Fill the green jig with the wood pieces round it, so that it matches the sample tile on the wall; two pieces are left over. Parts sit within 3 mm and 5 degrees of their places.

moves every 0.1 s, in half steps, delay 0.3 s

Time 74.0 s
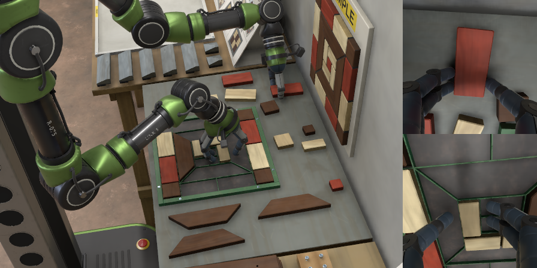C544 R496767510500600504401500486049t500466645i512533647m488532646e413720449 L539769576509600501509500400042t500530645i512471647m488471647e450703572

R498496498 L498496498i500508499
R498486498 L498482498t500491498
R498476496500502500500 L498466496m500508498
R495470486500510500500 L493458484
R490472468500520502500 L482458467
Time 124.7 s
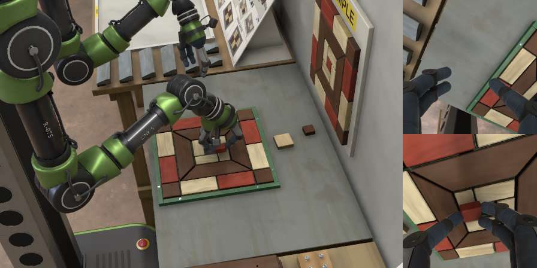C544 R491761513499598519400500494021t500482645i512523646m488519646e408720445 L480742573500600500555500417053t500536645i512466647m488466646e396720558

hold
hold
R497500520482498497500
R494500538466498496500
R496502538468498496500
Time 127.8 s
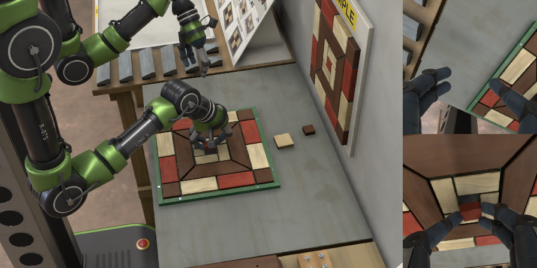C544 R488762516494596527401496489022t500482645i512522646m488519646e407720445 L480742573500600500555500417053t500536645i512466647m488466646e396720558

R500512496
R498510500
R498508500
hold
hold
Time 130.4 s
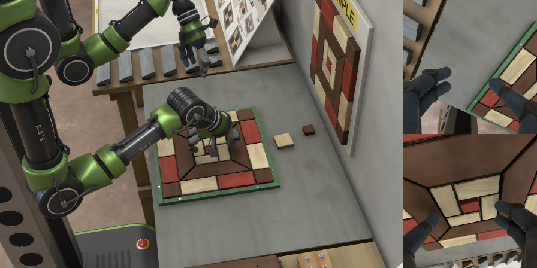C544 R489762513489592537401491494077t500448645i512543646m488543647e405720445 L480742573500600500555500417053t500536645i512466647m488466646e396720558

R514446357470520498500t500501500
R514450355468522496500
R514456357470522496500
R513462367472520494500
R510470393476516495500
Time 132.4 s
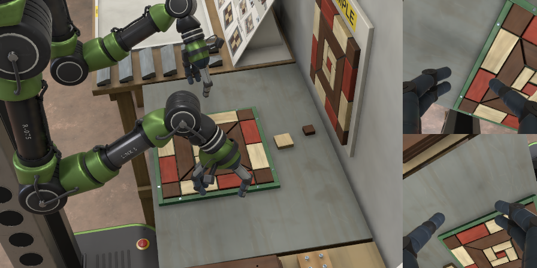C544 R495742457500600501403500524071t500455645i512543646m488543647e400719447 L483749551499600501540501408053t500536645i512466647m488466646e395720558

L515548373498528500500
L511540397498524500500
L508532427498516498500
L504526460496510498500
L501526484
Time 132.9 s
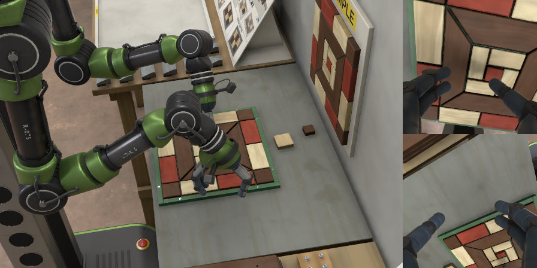C544 R495742457500600501403500524071t500455645i512543646m488543647e400719447 L486759524499600501519501402053t500536645i512466647m488466646e400720558

L500520498
L498514502
L498506506
L497502512
L497498516
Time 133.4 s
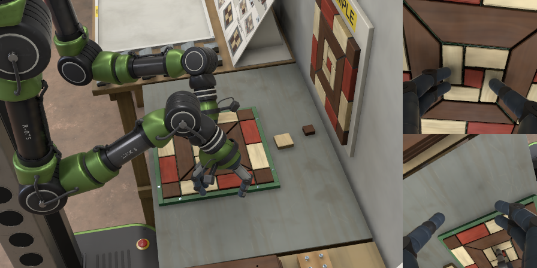C544 R495742457500600501403500524071t500455645i512543646m488543647e400719447 L487765517500600500513500401053t500536645i512466647m488466646e403720557

L495498516
hold
L498498506
L498492502
L498484500
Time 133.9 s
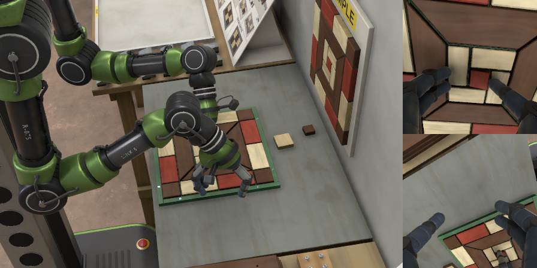C544 R495742457500600501403500524071t500455645i512543646m488543647e400719447 L487765519500600500513500401053t500536645i512466647m488466646e402720558

L498480500
L498480500
L498484500
hold
hold
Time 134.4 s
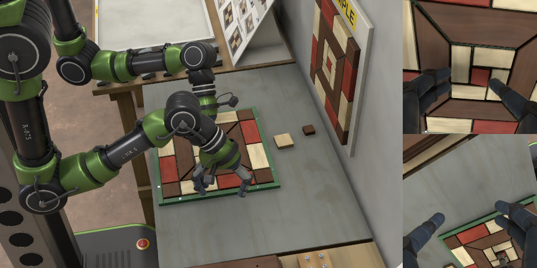C544 R495742457500600501403500524071t500455645i512543646m488543647e400719447 L487763519500600500513500401053t500536645i512466647m488466646e402720558

hold
hold
hold
L500500502
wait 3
L498508500504500500500
L496518500506500500500
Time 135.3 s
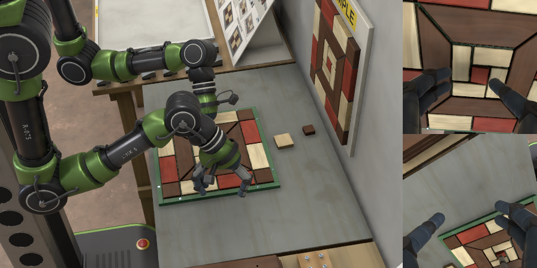C544 R495742457500600501403500524071t500455645i512543646m488543647e400719447 L487761520500600500513500401053t500536645i512466647m488466646e402720558

L496520500506500500500
L498514502
L498508504
L498504508
L496502506
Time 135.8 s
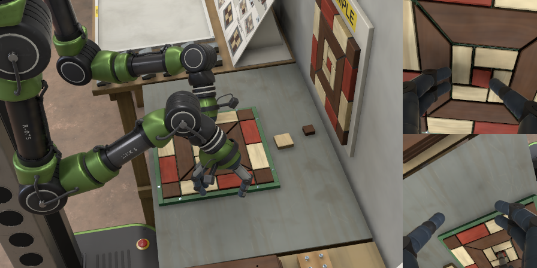C544 R495742457500600501403500524071t500455645i512543646m488543647e400719447 L487764520500600503513503401053t500536645i512466647m488466646e402720558

hold
L498492500
L498484498
L500476498
L500474496
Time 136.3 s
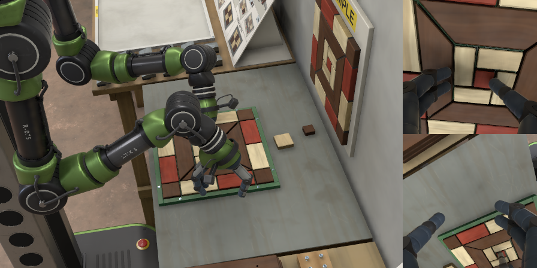C544 R495742457500600501403500524071t500455645i512543646m488543647e400719447 L487765521500600503513503401053t500536645i512466647m488466646e401720558

L500480498
L498490498
hold
hold
hold
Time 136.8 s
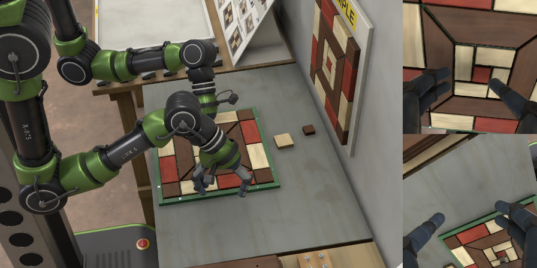C544 R495742457500600501403500524071t500455645i512543646m488543647e400719447 L487761520500600503513503401053t500536645i512466647m488466646e402720557

L497492514500496500500t500508500i500491500m500491500
L494482534500494500500
L490466567498488500500
L485454595498482500500
L482446621498476500500m500499500
L481442635498474500500
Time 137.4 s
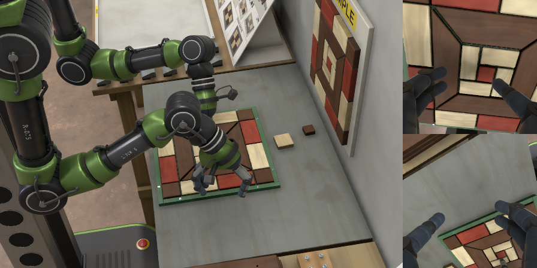C544 R495742457500600501403500524071t500455645i512543646m488543647e400719447 L486758526500600502517502401067t500543645i512458647m488458647e401720558

L479444639500472500500
L481450631500474500500
L484464607500480500500
L488474577500486500500
L492486542
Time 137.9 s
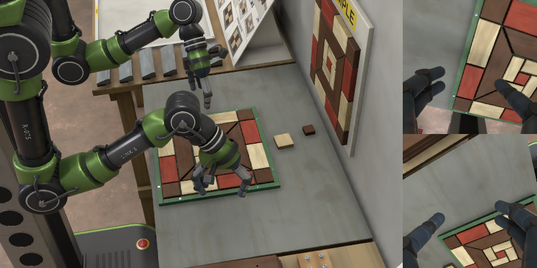C544 R495742457500600501403500524071t500455645i512543646m488543647e400719447 L483747552500600500534500406069t500544645i512457647m488457647e396720559

L495492518502496500500
hold
hold
hold
hold
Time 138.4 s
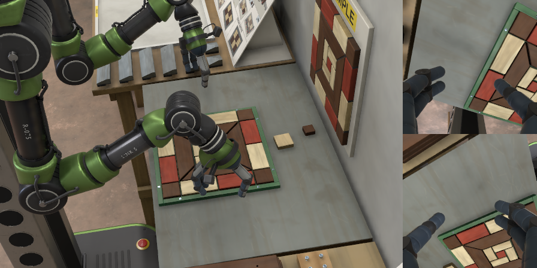C544 R495742457500600501403500524071t500455645i512543646m488543647e400719447 L481742565500600500542500409069t500544645i512457647m488457647e397720558

hold
hold
hold
hold
hold
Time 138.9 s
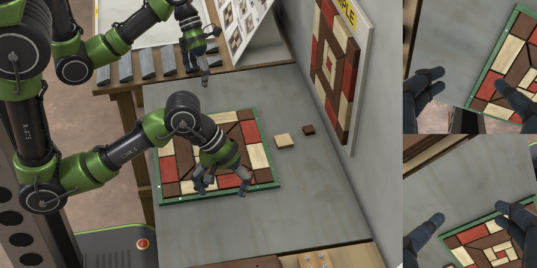C544 R495742457500600501403500524071t500455645i512543646m488543647e400719447 L481742565500600500542500409069t500544645i512457647m488457647e397720558

hold
hold
hold
hold
hold
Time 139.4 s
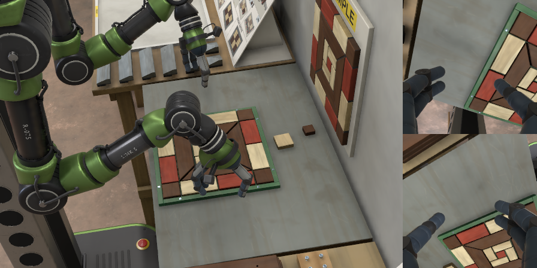C544 R495742457500600501403500524071t500455645i512543646m488543647e400719447 L481742565500600500542500409069t500544645i512457647m488457647e397720558

done
